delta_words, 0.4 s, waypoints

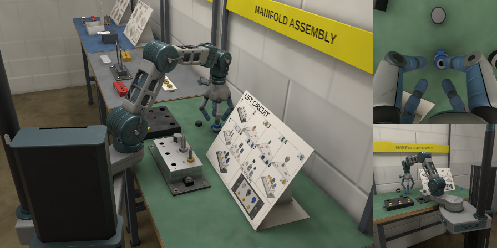R 134 720 1341, -1 100 -1, 100 1 6, 46, tips 0 -32 157, 33 0 158, 0 32 157, -32 0 157. Base. Camera 1701, 0 49 87, 100 -1 0

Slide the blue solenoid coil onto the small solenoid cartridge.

R right 8 down 12 away 14 ccw 8 open 1t500500500i500500500m500500500r500500500 B500500500
